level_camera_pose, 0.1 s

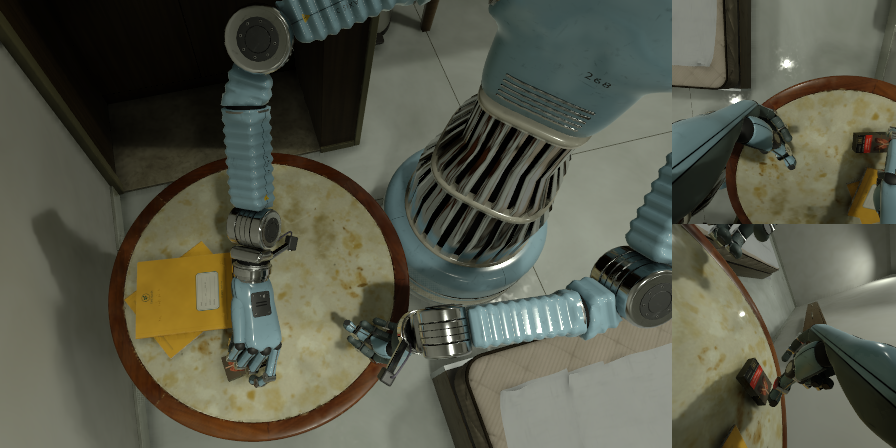R -116 932 158, -46 87 -17, 35 0 -94, 38, tips 16 46 128, 16 132 128, 7 69 82, -9 63 71, -20 61 62. L 74 909 196, -80 36 48, -31 -93 19, 32, tips 16 -65 127, 25 -113 128, 7 -114 128, -11 -114 122, -27 -117 106. Camera 1501, 4 91 41, 100 -4 0
R471733290454587483535500406038t500500500i500500500m500500500r500500500l500500500 L518727299420536548469407519032t500500500i500500500m500500500r500500500l500500500

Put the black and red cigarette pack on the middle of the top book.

R471737289453587482536500407037i501499500m500500499r499500500l501500500 Ll499500500
